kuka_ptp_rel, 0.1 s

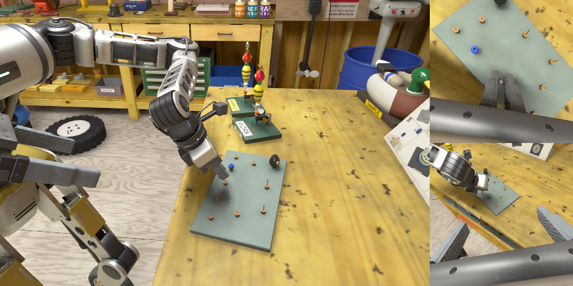R joints 50 44 -18 140 -103 87 9, 379 -102 280, 51 64 -58, 84 -52 16, 110. L joints 77 37 -87 109 -130 100 110, 479 180 66, 39 32 -87, 63 -78 0, 11. Torso joints 381. Base. Camera 654 -317 505, -30 77 -56, 94 35 -1

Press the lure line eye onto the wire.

L: PTP_REL {A1 1.35, A2 4.32, A3 1.05, A4 2.13, A5 1.24, A6 -1.54, A7 -4.96}
L: GRIP(0.0)
